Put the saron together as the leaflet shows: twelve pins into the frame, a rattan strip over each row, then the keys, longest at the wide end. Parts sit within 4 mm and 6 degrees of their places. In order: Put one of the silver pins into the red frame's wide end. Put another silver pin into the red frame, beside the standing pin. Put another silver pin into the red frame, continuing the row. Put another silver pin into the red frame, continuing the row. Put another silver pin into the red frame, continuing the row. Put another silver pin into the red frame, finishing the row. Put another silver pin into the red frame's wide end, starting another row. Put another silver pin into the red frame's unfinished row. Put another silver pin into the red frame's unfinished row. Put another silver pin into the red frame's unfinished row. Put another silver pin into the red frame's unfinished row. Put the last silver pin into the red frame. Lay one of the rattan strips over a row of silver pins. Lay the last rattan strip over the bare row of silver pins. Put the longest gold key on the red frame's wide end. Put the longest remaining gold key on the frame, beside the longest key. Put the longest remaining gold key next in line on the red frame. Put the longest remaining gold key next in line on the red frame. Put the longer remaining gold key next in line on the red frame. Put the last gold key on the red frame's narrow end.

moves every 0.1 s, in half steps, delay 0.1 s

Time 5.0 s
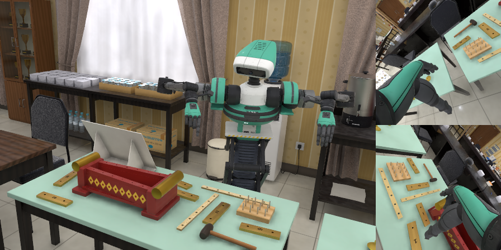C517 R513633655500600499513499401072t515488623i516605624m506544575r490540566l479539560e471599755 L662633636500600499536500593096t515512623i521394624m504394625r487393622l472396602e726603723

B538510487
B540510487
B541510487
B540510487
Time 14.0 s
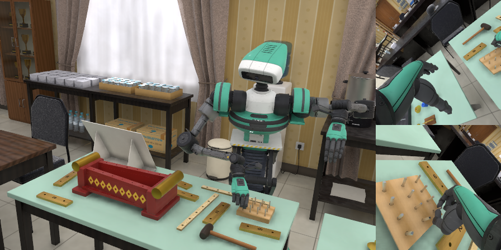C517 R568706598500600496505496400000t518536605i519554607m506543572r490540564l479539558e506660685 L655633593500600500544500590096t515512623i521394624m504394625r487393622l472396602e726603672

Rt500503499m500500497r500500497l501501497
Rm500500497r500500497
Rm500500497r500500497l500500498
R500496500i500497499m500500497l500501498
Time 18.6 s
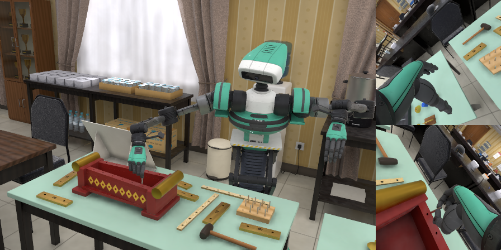C517 R454670597501600494507494400000t518537606i519553608m506544565r490542557l479542552e478629702 L655633593500600500544500590096t515512623i521394624m504394625r487393622l472396602e726603672

R503508505
R505508504499500498500
R504508502
R501508502
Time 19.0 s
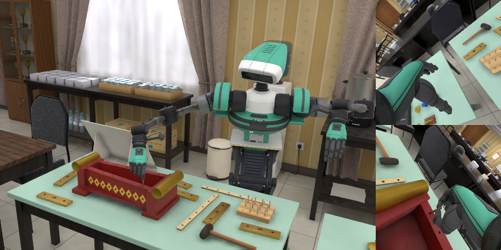C517 R454672598501600492507492401000t518537606i519553608m506544565r490542557l479542552e478629704 L655633593500600500544500590096t515512623i521394624m504394625r487393622l472396602e726603672

R501506502e498494504
R500506500
R498504497498500501500
R498506497
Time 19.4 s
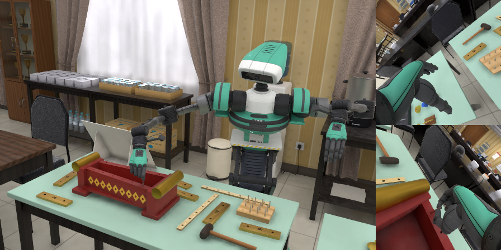C517 R454673598501600492507492401000t517537606i519553608m506544565r490542557l479542552e478629704 L655633593500600500544500590096t515512623i521394624m504394625r487393622l472396602e726603672

R499506498
R500498500
R501498502
hold
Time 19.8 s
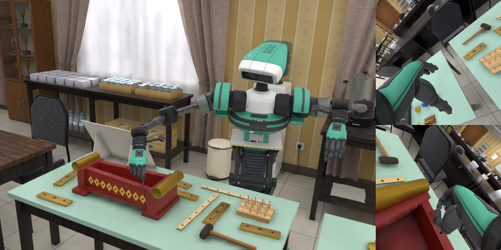C517 R454673598501600492507491401000t517537606i519553608m506544565r490542557l479542552e478629704 L655633593500600500544500590096t515512623i521394624m504394625r487393622l472396602e726603672

hold
R500498500
hold
R500496500
R499488498
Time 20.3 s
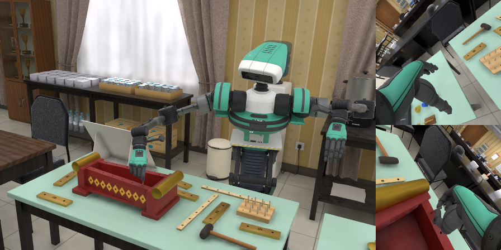C517 R454673598501600491507491401000t517537606i519553608m506544565r490542557l479542552e478629704 L655633593500600500544500590096t515512623i521394624m504394625r487393622l472396602e726603672

R497480495
R494476487
R491476482
R491480482
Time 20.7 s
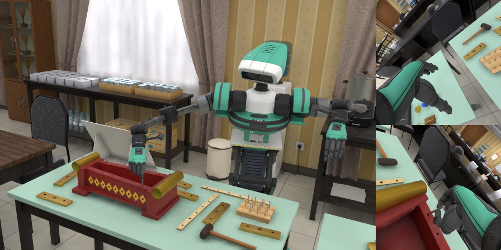C517 R453670597501600491507491401000t517537606i519553608m506544565r490542557l479542552e478629703 L655633593500600500544500590096t515512623i521394624m504394625r487393622l472396602e726603672

R494486487
R496492493
hold
hold
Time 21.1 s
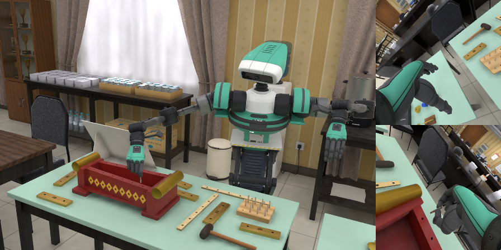C517 R452667594501600491507491401000t517537606i519553608m506544565r490542557l479542552e479629698 L655633593500600500544500590096t515512623i521394624m504394625r487393622l472396602e726603672

hold
R501500502
R503502505
R504506507
R504508510
